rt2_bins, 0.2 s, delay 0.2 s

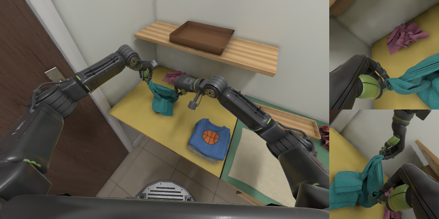R 559 -48 155, 37 14 -92, 53 78 34, 0, tips 13 37 125, 17 51 126, 6 45 63, -10 43 56, -22 42 51. L 652 118 151, -1 -1 -100, -96 29 1, 0, tips 18 -46 123, 21 -61 125, 3 -50 126, -13 -50 122, -28 -51 110. Base. Head 2 52. Camera 102 2 605, 61 2 -79, 4 -100 0

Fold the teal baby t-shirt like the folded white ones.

0 128 128 128 128 128 128 255 128 128 128 128 128 128 128 128 128 128 128 128 128 128 128 128 128 128 128 128 128 255 128 128 128 128 128 128 128 128 128 128 128 128 128 128 128 86 147 128 128 128
